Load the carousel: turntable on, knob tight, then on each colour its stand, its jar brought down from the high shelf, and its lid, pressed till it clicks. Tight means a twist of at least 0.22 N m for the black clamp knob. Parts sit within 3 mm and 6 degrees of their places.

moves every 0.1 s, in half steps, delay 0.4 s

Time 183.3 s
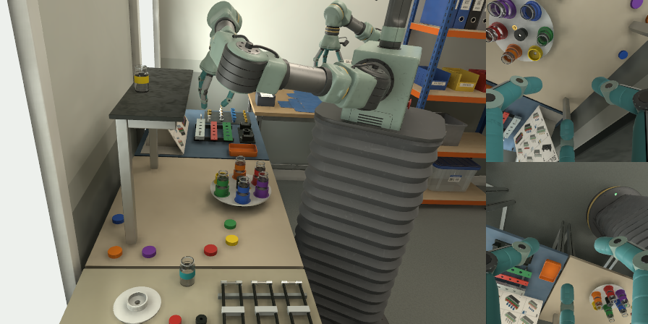C526 R599577656500600500495500400073t500456646i539522646m462522646e662547667 L477574519486599509464503407065t500541646i535480646m465480646e502533449

L367440488502494508500
L373450486
L385460485502496506500
L409470486
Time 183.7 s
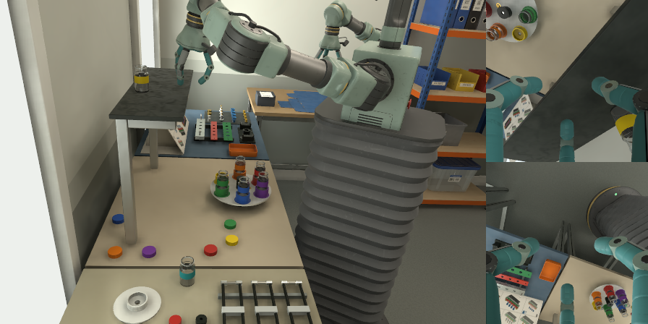C526 R599577656500600500495500400073t500456646i539522646m462522646e662547667 L458560518482598510468503405065t500541646i535480646m465480646e501525456

L437480489
L466490494
hold
L496498496
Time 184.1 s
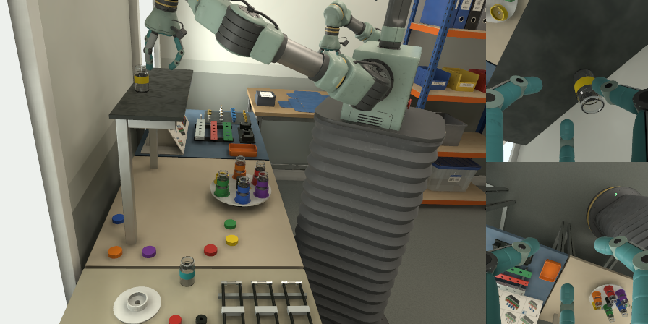C526 R599577656500600500495500400073t500456646i539522646m462522646e662547667 L435551516480597511470504405065t500541646i535480646m465480646e500519470

L500498496500500502500
hold
hold
L502512498t500495500i496502500m504502500
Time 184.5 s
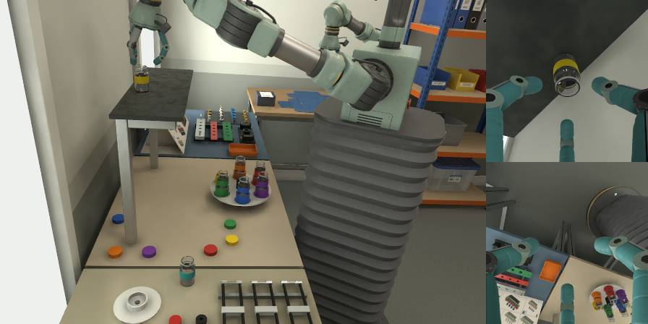C526 R599577656500600500495500400073t500456646i539522646m462522646e662547667 L431550516479597511470504405065t500541646i535480646m465480646e500518475

L502524498
L504538496m504502500
L502544496t500496500i496502500m504502500
L502546496t500496500i496502500m504502500
L502544496t500496500m504502500
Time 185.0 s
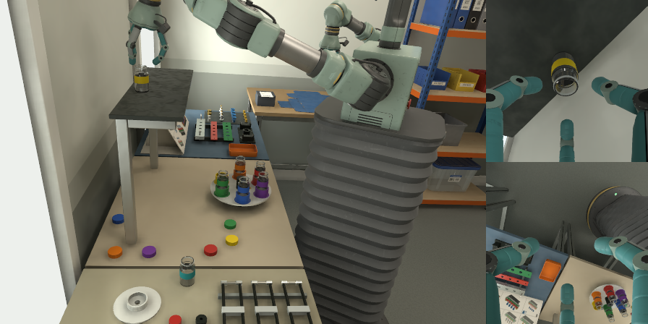C526 R599577656500600500495500400073t500456646i539522646m462522646e662547667 L430551516478597511470504405062t500539646i534480646m466480646e499519474

L504534496t500496500i497502500m504502500
L504526498t500496500i497502500m504502500
L504516498t500496500i497502500m504502500
L502510498t500496500i497502500m504503500
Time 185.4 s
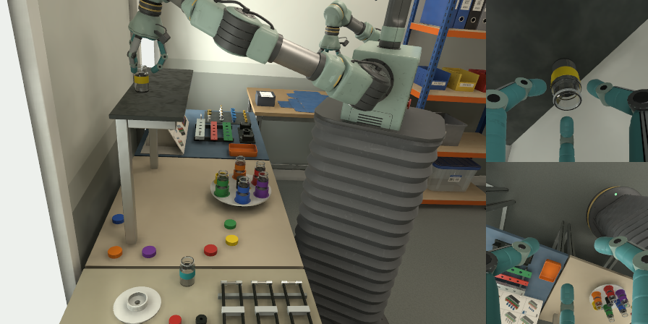C526 R599577656500600500495500400073t500456646i539522646m462522646e662547667 L430558516478597510470504405051t500533646i529483646m471483646e498524471

Lt500496500i497502500m504503500
L502502498t500496500i497502500m504503500
Lt500501500i500500501m504502500
Lt500495498i494504498m507504497
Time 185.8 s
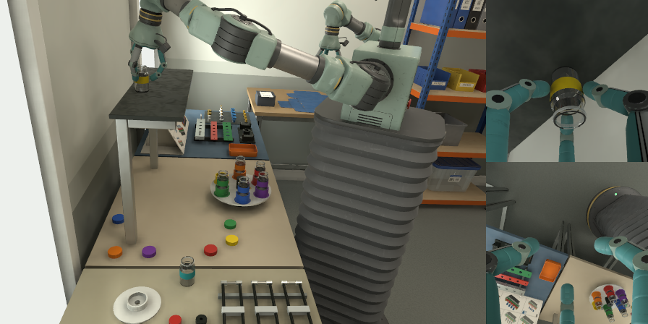C526 R599577656500600500495500400073t500456646i539522646m462522646e662547667 L430563515478597511470504405041t500528646i526485646m476485646e498527469

Lt500489495i486508494m514508493
L504496498t500485495i482510492m516509492
L514486499t500489496i486508494m512507494
L530474503
L562468509502502500500t500489496i486509494
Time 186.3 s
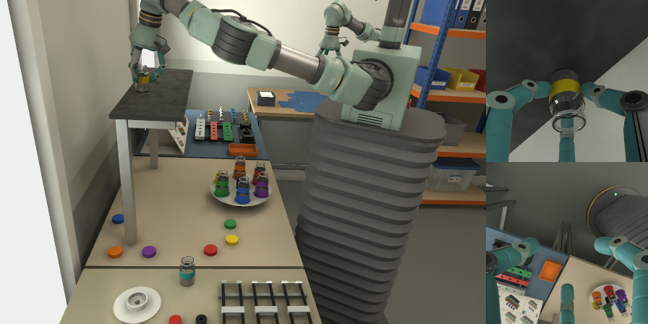C526 R599577656500600500495500400073t500456646i539522646m462522646e662547667 L430563516478597511470504405037t500527646i524486646m479488646e498527469

L595468518502506498500m512508495
L623474527500508498500i486510493m513508494
L638484532500510496500t500488495i484511493m514508494
L642498536500510496500t500486494i482512491m516509492
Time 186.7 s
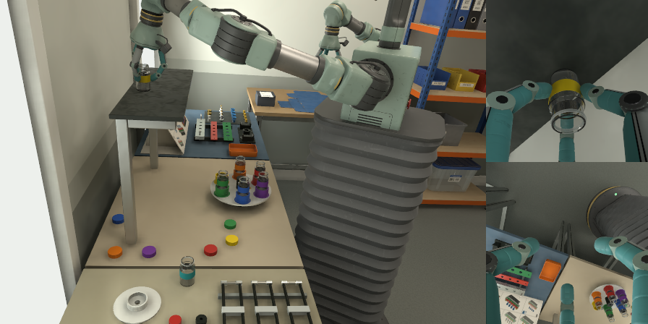C526 R599577656500600500495500400073t500456646i539522646m462522646e662547667 L433561516478597511470504405035t500525646i523486646m479488645e498526467

L642512536500512496500t500485494i481512491m517510492
L636532538500512496500
L626552538500514496500
L606580541502514494500
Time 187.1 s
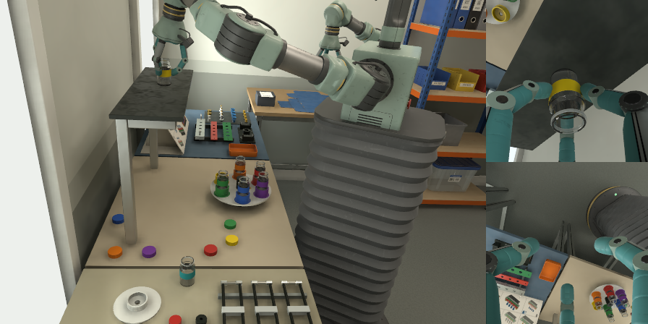C526 R599577656500600500495500400073t500456646i539522646m462522646e662547667 L452558521479597512466504406035t500525646i524486646m480488645e501525458

L584602540502514496500
L558622537502514496500
L540632534502514498500
L523638531502512498500
